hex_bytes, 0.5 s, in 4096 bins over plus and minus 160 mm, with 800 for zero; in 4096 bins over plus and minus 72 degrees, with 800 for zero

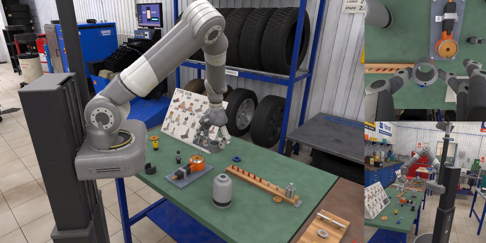R 140 588 1076, 1 100 1, -66 0 75, 53, tips 0 -40 176, 30 95 176, 0 37 178, -30 95 176. Base. Camera 752, -1 40 91, 100 2 0

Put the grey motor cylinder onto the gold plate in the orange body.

9D6B7F82E7F680082BBF2800800800800800800800800800800800800800800800
